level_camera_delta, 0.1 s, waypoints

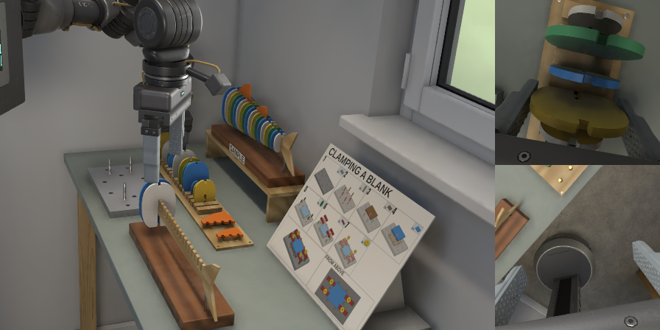R -99 393 995, 0 100 0, -19 0 -98, 110. L -192 776 2077, -11 96 26, 93 0 38, 80. Base. Camera 835, 2 37 93, 100 -7 0

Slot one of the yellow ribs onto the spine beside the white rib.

R500500500 L500489500500500499494 B500500500
